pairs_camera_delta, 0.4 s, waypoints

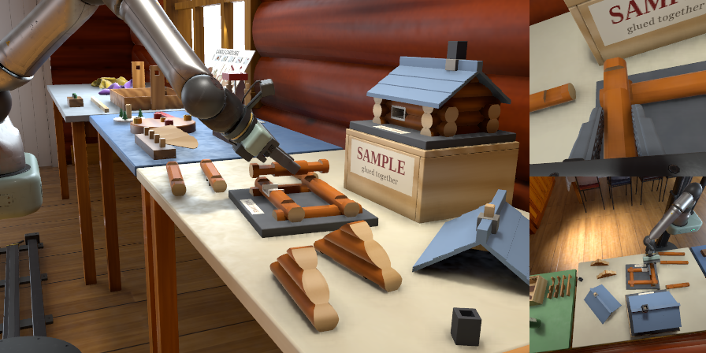R 49 -26 1070, 71 52 48, 29 41 -87, 28. Base. Camera 317, 1 -97 -25

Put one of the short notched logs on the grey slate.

position x=+1 y=+11 z=+3 rotation rx=-0.5 ry=+0.0 rz=+0.0 grip=-10 | base forward=+0 left=+0 turn_left=+0.0
